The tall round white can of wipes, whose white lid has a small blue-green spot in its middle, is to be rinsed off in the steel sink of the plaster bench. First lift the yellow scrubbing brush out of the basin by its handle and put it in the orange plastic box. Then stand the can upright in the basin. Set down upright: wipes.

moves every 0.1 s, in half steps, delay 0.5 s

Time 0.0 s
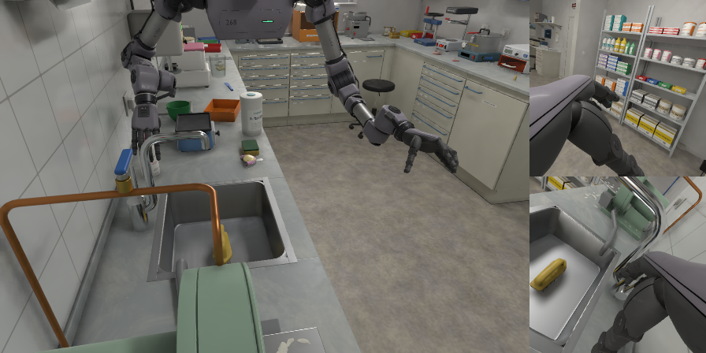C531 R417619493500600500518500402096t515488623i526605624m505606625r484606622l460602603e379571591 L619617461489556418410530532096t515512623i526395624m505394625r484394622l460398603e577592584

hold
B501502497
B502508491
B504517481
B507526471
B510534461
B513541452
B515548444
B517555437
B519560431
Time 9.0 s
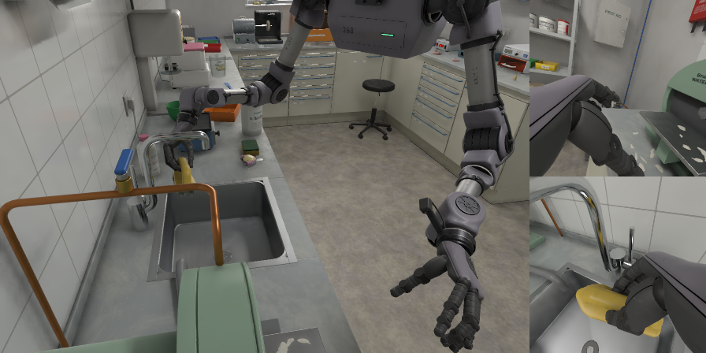C531 R440625481537579452410518460016t515531624i522564625m505560624r488558622l469559610e511592564 L567617341426556462475530592096t515512623i526395624m505394625r484394622l460398603e643592447

Rl499499500
Rl499499500
Rt502511497i499490497l499499500
Rl498499500 B500499500
Rl498499499 B497496496
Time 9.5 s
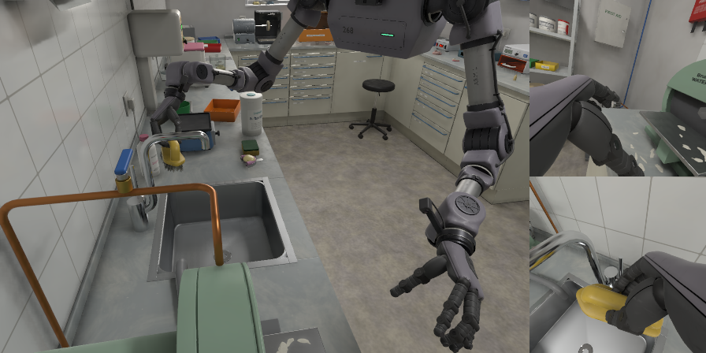C531 R433608485539580454412518456016t515531624i522564625m505560624r488558622l469559610e498584571 L567617341426556462475530592096t515512623i526395624m505394625r484394622l460398603e643592447

Rl498499499 B491489488
Rl498499500 B484481478
Rl498501500 B477472469
Rl498501500 B470465461
Rl498500500 B465459454
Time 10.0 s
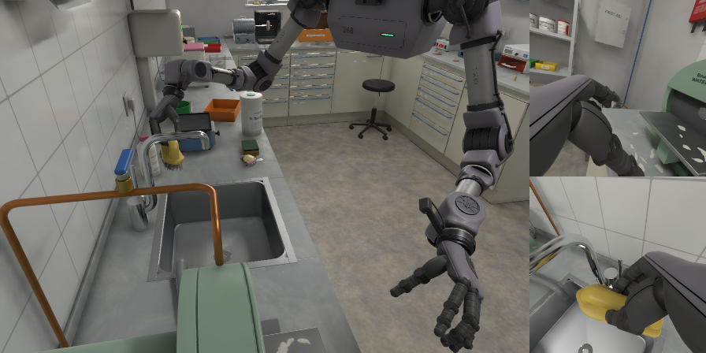C531 R433608485539580454412518456016t515531624i522564626m505559624r488557622l470559610e497583571 L566617341426556462475530592096t515512623i526395624m505394625r484394622l460398603e643592447

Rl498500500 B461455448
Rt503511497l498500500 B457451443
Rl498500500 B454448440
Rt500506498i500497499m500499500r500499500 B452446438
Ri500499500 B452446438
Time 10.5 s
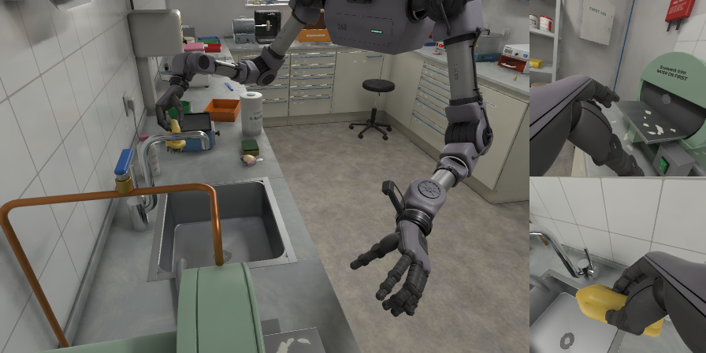C531 R429608517535580450408518465016t515531624i522564626m505559624r488557622l469559609e500583592 L548617361423556469484530594096t515512623i526395624m505394625r484394622l460398603e636592456

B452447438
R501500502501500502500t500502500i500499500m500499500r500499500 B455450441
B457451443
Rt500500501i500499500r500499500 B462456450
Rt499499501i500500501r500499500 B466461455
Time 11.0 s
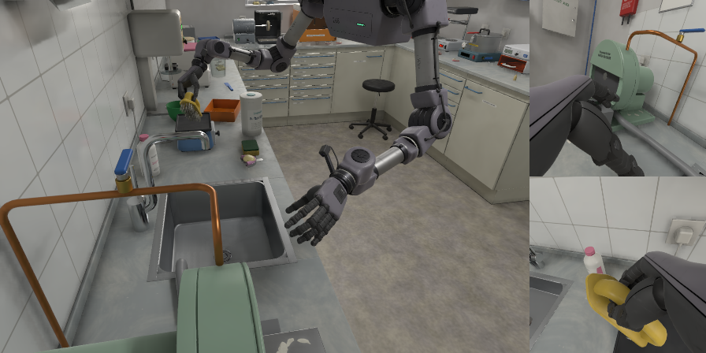C531 R432608585524579444403518485002t517541621i521555623m505559624r488557622l469560609e516583642 L515617408418556486504530595096t515512623i526395624m505394625r484394622l460398603e622592482

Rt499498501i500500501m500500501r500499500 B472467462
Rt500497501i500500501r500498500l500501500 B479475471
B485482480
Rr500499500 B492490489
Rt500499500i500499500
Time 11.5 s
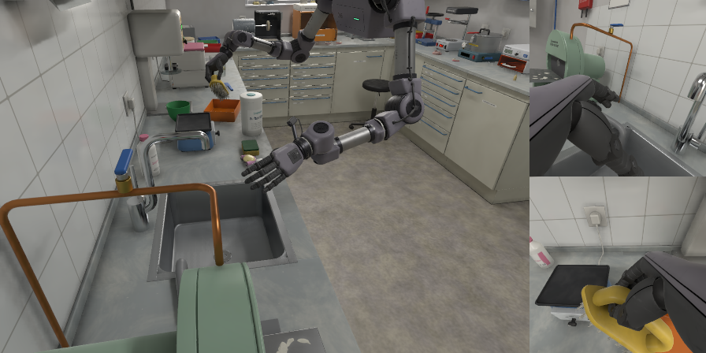C531 R447608648511580441402517505001t516541622i521556624m505558624r489555622l469561609e543583689 L494617458417556502523530593096t515512623i526395624m505394625r484394622l460398603e613592510

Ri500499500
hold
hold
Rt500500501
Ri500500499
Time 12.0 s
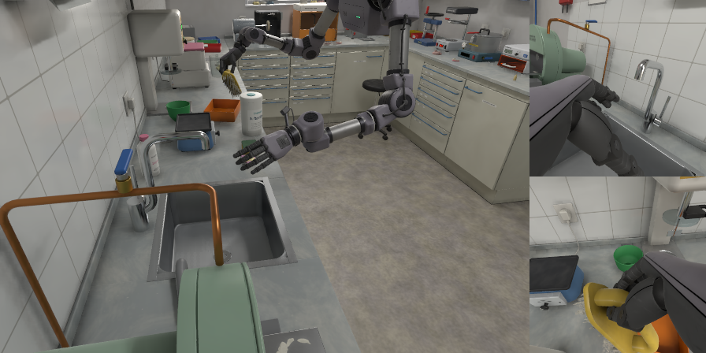C531 R458608673507580440402518513007t516536624i521558625m505558625r489554622l469562609e559583708 L489617479418556509530530591096t515512623i526395624m505394625r484394622l460398603e611592523

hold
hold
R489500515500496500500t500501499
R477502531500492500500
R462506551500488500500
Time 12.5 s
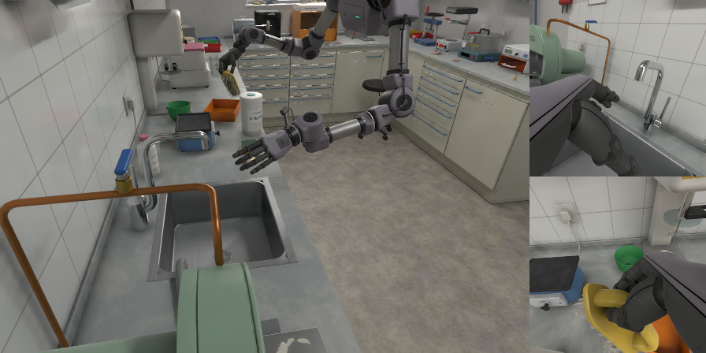C531 R457608672507580440402517512009t515534624i521558626m505558625r489554622l469562609e558583708 L489617478418556509530530590096t515512623i526395624m505394625r484394622l460398603e611592523

R452512560500486500500
R449524565500486500500
R450538563500486500500
R461556549500488500500
R472572536502492501500
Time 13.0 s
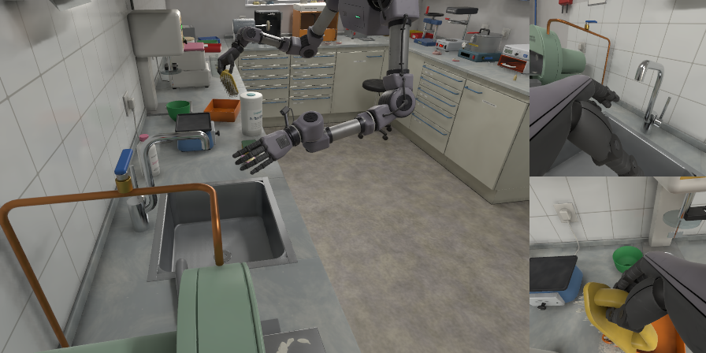C531 R454608676509580440402518509010t515534624i521558625m505558625r489554622l469562609e556581710 L489617478418556509530530590096t515512623i526395624m505394625r484394622l460398603e611592523

R486578518502496501500
R494576510502498499500
R499560502
R499542502
R500522500
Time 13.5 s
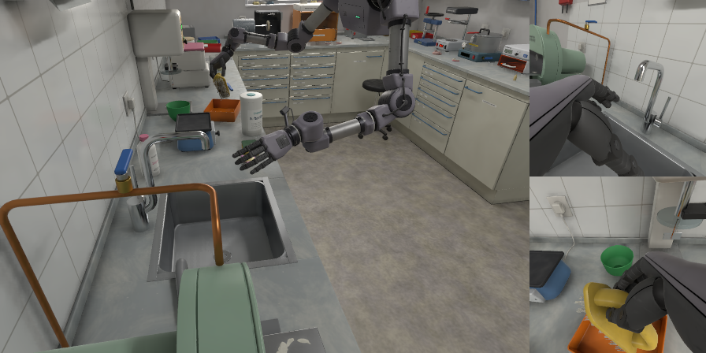C531 R442620691516579441402518496010t515534624i521558625m505558625r489554622l469562609e539574706 L488617478418556509530530590096t515512623i526395624m505394625r484394622l460398603e611592523

hold
hold
hold
R501512498
R502522491
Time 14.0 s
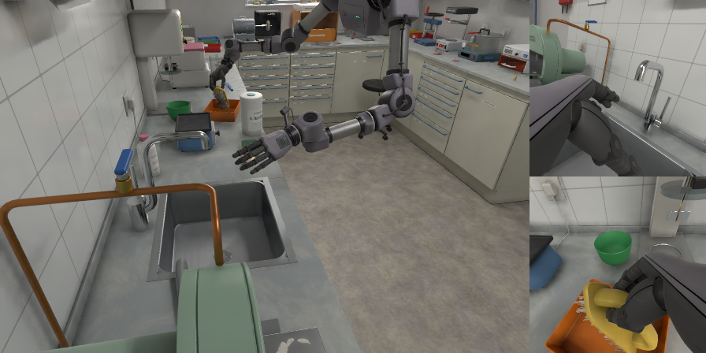C531 R442633692517579442402518495010t515534624i521558625m505558625r489554622l469562609e534573701 L489617478418556509530530590096t515512623i526395624m505394625r484394622l460398603e611592523

R505522480
R508514469i500502500m500502500r499507500
R509512464
R509512464
R508514467r500502500
R506518467t500502500i500497500m500498500r500499500
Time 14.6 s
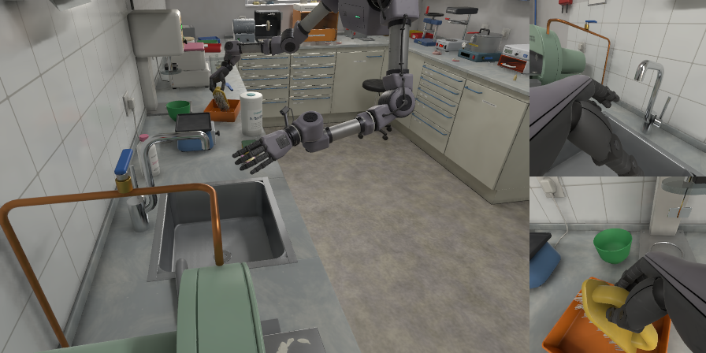C531 R442636692517580442402518495009t515534624i521558625m505558625r489554622l469562609e533573700 L488617478418556509530530590096t515512623i526395624m505394625r484394622l460398603e611592523

R506524474
R505528478t500503500i500496500
R505532486t500501500i500501500m500501500r500501500
R504538493t500498500i500503500m500503500
R509548496t500498500m500505502r499506502
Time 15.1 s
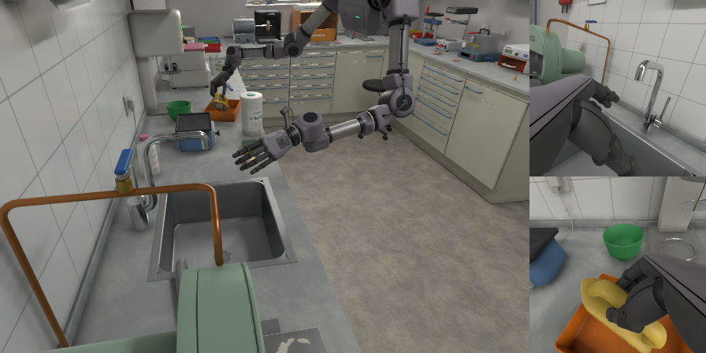C531 R444640683517580442402518495012t515534624i522560625m505560625r488561622l469562609e537578696 L489617478418556509530530590096t515512623i526395624m505394625r484394622l460398603e611592523

R514554496i500504501m500508503
R517552495t499504499i501507502r499513506
Ri501509504r499513507l500502500
Rt496508499i501511504m500514507r499515507
Rt496510498i501512504m500515507r499516508
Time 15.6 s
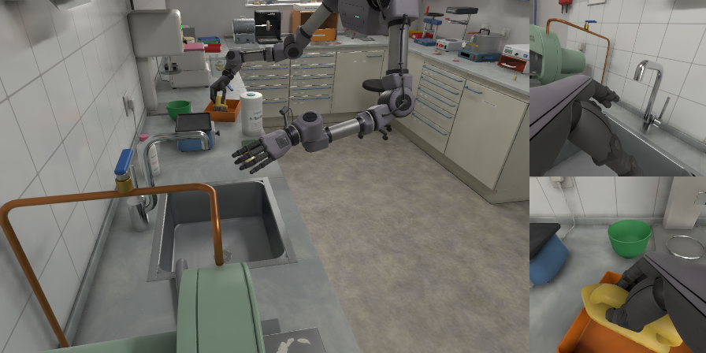C531 R443644679516580442401516496009t515532625i521557624m505554622r489553618l469562609e536579693 L488617479418556509530530590096t515512623i526395624m505394625r484394622l460398603e611592523

R527544483t495512498i501514505m500516508r499518508
R520532482t495513498i501515505m500517508r498520508
R512520484t494514497i501516505m500517508r498521508
R505510495t495512497i501517504m500517508r498522508
R503504505i501514503m500517508r498523507
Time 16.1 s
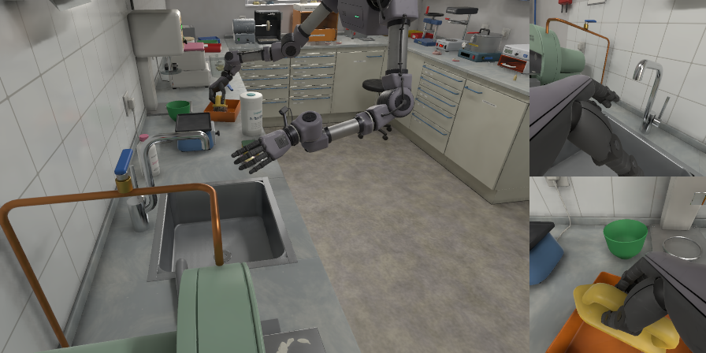C531 R441645681515581443401515496012t519526625i521553622m505552620r489551616l469562609e534578692 L488617479418556509530530591096t515512623i526395624m505394625r484394622l460398603e611592523

R512504522t499501500i500501500m500516507r498521506
R523504531t502495501i499491498l500499500
R523492533t503493502i499490498m500506503r499507501
R513472526i499492498m500501500r501489498
R505456517t501496501m500493498r501485496
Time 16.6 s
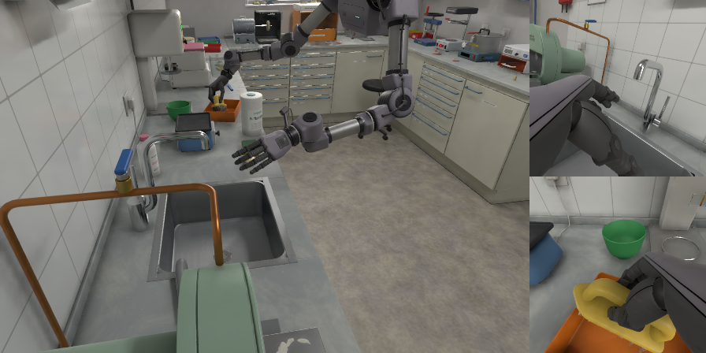C531 R440644683516581443401517496012t513540623i522570627m505563625r488561621l469562609e532576693 L488617478418556509530530591096t515512623i526395624m505394625r484394622l460398603e611592523

R503452510m500489497r501485496
R503458505m500488496r501492498
R501466502i500498500
R498478501t501501500
Rm500499499
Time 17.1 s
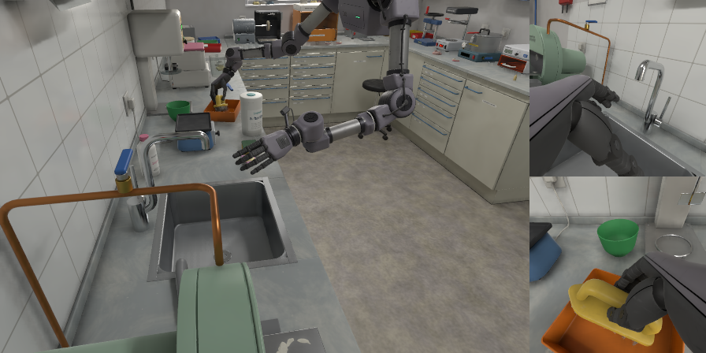C531 R444642689517580442402518496020t514534624i522563626m505575631r487577626l469562609e535576698 L489617478418556509530530590096t515512623i526395624m505394625r484394622l460398603e611592523

Ri500498499
hold
Rt501503499i500498499
Ri500498499
R502500501
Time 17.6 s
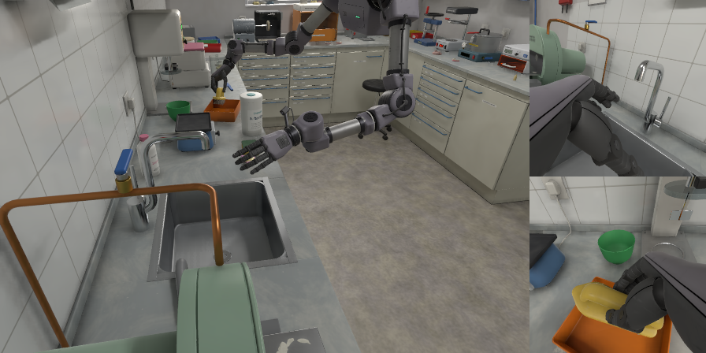C531 R444632690517580442402518496015t515532625i522561626m505561626r488561622l469562609e539576703 L489617478418556509530530590096t515512623i526395624m505394625r484394622l460398603e611592523

R513506503
R529516507500502500500
R537532509500504500500i500497500
R537544509500504500500
R527548507500504500500t500503500
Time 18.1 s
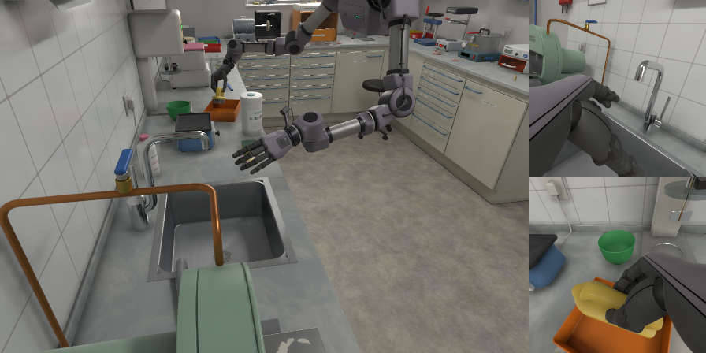C531 R444632690517580442402518495014t515532624i522561625m505561625r488561622l469562609e539576703 L489617478418556509530530590096t515512623i526395624m505394625r484394622l460398603e611592523

R516546504500504500500
R505538497t500503499
R501528487i500497499
R498520484t501503499
R498518484
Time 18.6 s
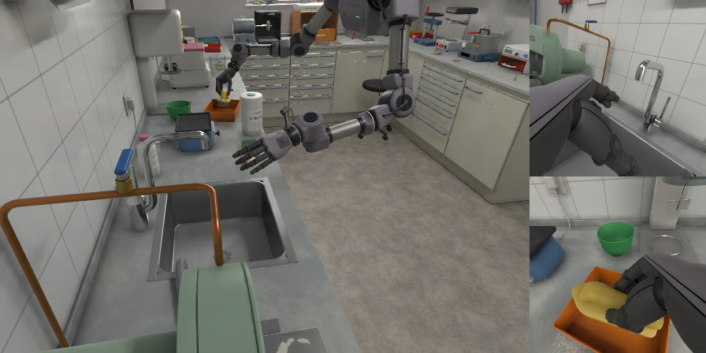C531 R451638692516580442402518497014t515532624i522561626m505561625r488561622l469562609e546579705 L489617478418556509530530590096t515512623i526395624m505394625r484394622l460398603e611592523

R497510488i500497499
R498504494
hold
hold
Rt500499500i500501500
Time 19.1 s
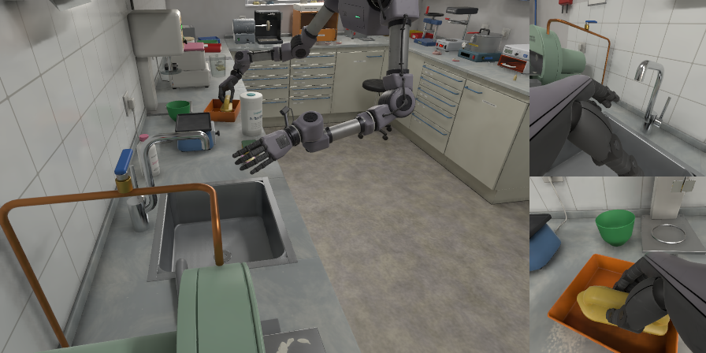C531 R453647690515580442402518499013t515533624i522561626m505561625r488561622l469562609e546581702 L489617478418556509530530590096t515512623i526395624m505394625r484394622l460398603e611592523

Rt499493501i501510501m500503500
Rt499475503i503534499m500517501r499509501l499504501
Rt499448495i505552491m500548495r497536499l496519500
Rt501442485i506558479m500559487r495557490l491543491
Rt502456483m500549482r494559482l489551481
Rt501476486r496541483l490545473
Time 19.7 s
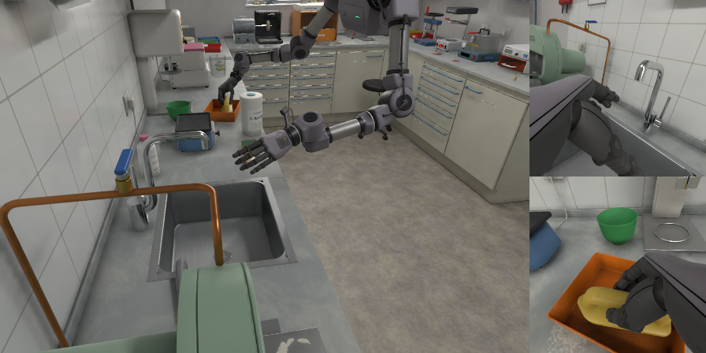C531 R453648689515580442402518499014t515533624i522561626m505561625r488561622l469561609e545581701 L489617478418556509530530590096t515512623i526395624m505394625r484394622l460398603e611592523

Ri501507495
Ri500503498m500507495r499508494
Rt500498497m500505496l499503496
hold
hold
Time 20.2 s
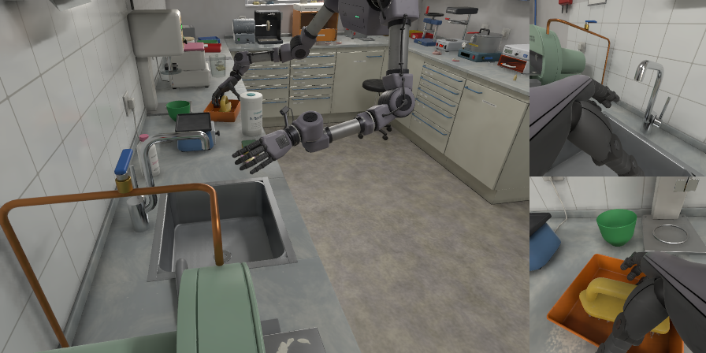C531 R453648689515580442402518499096t516471615i529628608m505624613r482620611l459609598e545581701 L489617478418556509530530590096t515512623i526395624m505394625r484394622l460398603e611592523

R503486497498500501500
R506470492
R514446484495502503500
R520426474493502506500
R536418464487502507500
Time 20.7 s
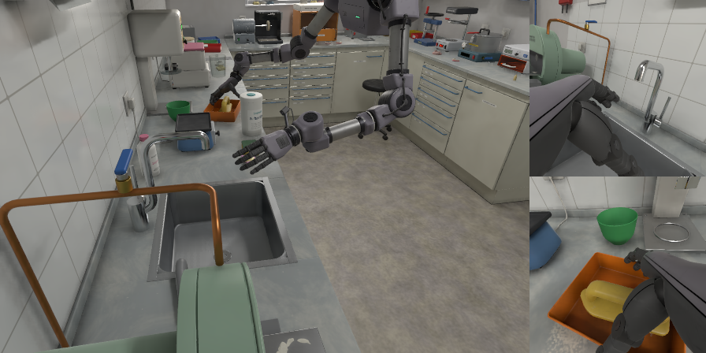C531 R453648689515580442402518499096t515463607i529632605m505633605r481632602l455625582e545581701 L489617478418556509530530590096t515512623i526395624m505394625r484394622l460398603e611592523

R548416454482502509500
R564428444475502508500
R573442440471504510500
R581458438468506511500
R585466437466506513500
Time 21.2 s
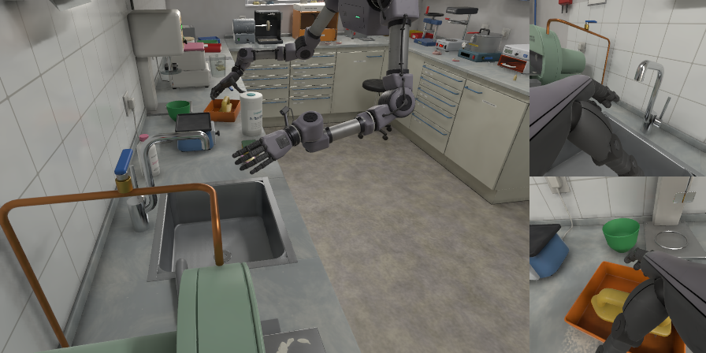C531 R455638685513578439401516500096t515463607i529632605m505633605r481633602l455625582e553582706 L489617478418556509530530590096t515512623i526395624m505394625r484394622l460398603e611592523

R582474441468506511500
R568480451471506508500
R552486462477504506500
R538492471483504505500
R521496484
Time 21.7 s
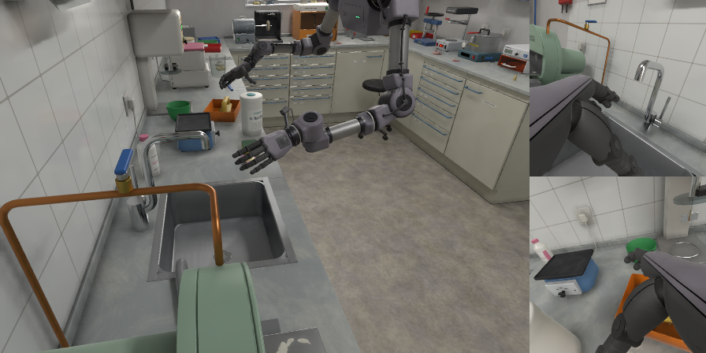C531 R471621671504566425400507501096t515463607i529632605m505633605r481633602l455625582e574579720 L489617478418556509530530590096t515512623i526395624m505394625r484394622l460398603e611592523

R509498494
hold
hold
R499508488t500501500i500498501m500499501r500499501l500499501
R497516474t500505503i499495504m500495504r501495504l501497504
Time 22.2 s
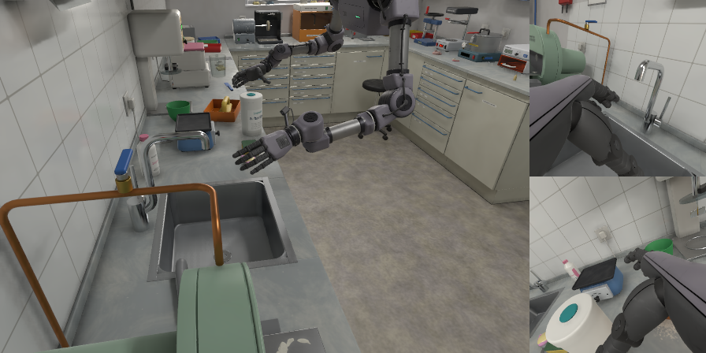C531 R486615659496548412400500505096t515463607i529632605m505633605r481633602l455625582e590577723 L489617478418556509530530590096t515512623i526395624m505394625r484394622l460398603e611592523

R496526453t500507506i499492507m500492507r501492507l501494507
R497534443t500509508i499490509m500490509r501490509l502492509
R497542433t500505506i499489509m500489509r501489509l502492509
R496544431t500504504i499496504m500495504r500496504l502493507
R495540435t500503501i499496503m500495503r500496503l501497503
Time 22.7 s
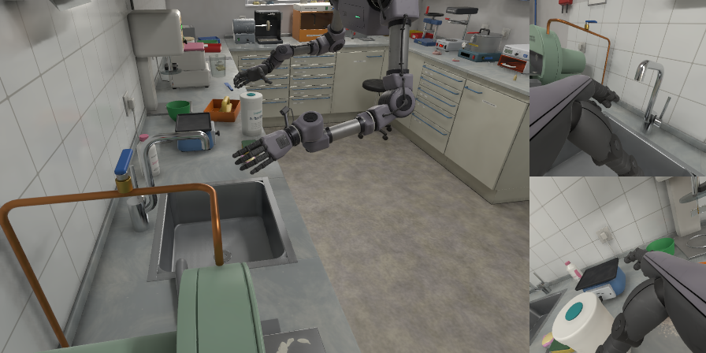C531 R487616657495547412400500505096t515464608i529631605m505633606r481632603l455624582e592580719 L488617478418556509530530590096t515512623i526395624m505394625r484394622l460398603e611592523

R497534449t500503501m500497502l501498502
R499526465l500499501
R499518473500498500500i500499501m500499501
R500510485t499500500i500497501
R499504496i500499500
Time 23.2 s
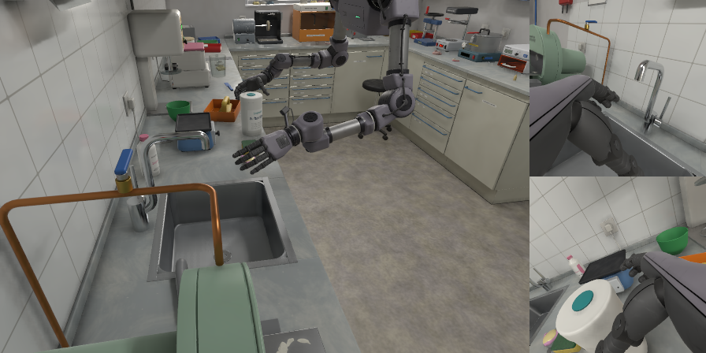C531 R486624643495547412400500505096t515473616i527619616m505620616r483620614l457615594e593592699 L489617478418556509530530590096t515512623i526395624m505394625r484394622l460398603e611592523

hold
hold
R501498504t500499499m500499501r500498501l500498501
R502498508t500503500i500497502m500495503r501495504l501495504
Rt500507502i499493505m500492505r501491505l502493505
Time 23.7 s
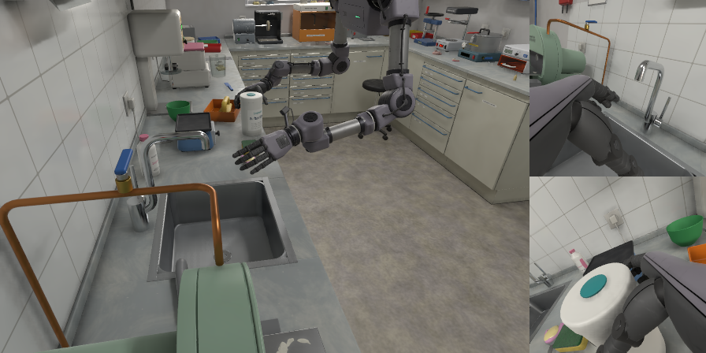C531 R486630633496547412400500504096t515476618i527617618m505617618r483618615l458612596e592596687 L488617478418556509530530590096t515512623i526395624m505394625r484394622l460398603e611592523

R501500504t500510505i499490507m500490506r501489506l502491506
Rt500511506i499490506m500489504r501489504l502491506
Rt500507504i499490504m500489502r501489502l502492505
Rt500502501i499489502m500489501r501489500l501493504
Ri500501500m500489500r501489500l501494503
